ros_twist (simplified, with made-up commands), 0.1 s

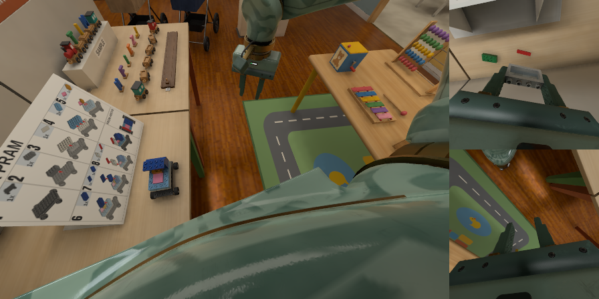R 440 -240 230, 0 0 -100, 66 75 0, 39. L 466 480 242, 6 8 -99, -79 62 1, 63. Base. Camera 120 -24 555, 44 -18 -88, -38 -93 0

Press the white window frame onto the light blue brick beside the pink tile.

right_twist: {linear: {x: 0.000, y: 0.000, z: 0.000}, angular: {x: 0.00, y: 0.00, z: 0.00}}
right_gripper: {position: 0.039}
left_twist: {linear: {x: -0.056, y: -0.161, z: 0.178}, angular: {x: 0.03, y: 0.04, z: -0.63}}
left_gripper: {position: 0.053}
cmd_vel: {linear: {x: 0.000, y: 0.000}, angular: {z: 0.00}}
